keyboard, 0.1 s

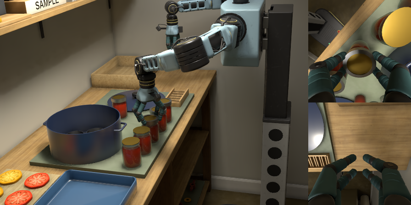R 69 568 2196, 0 100 0, 31 0 95, 13, tips 19 -14 131, 19 14 131, -19 14 131, -19 -14 131. L -59 659 1500, 0 100 2, -89 1 -46, 50, tips 20 32 130, 19 -34 131, -19 -35 131, -19 34 131. Base. Camera 777, -2 37 93, 100 6 0

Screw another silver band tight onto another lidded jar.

R> x1 L> e12 x15
